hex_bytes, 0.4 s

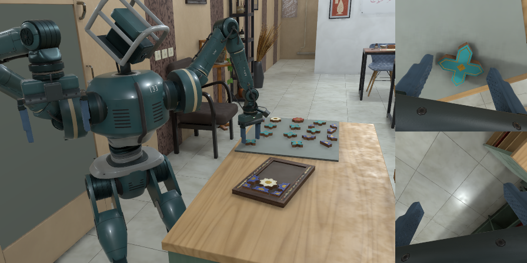R -324 231 724, 0 100 0, 87 0 50, 110. L 217 549 1465, 1 100 0, -83 0 -56, 74. Base. Camera 1384, -2 32 95, 100 5 0

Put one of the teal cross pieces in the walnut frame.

8008008008008008000008037FE81B800800800B03800800800
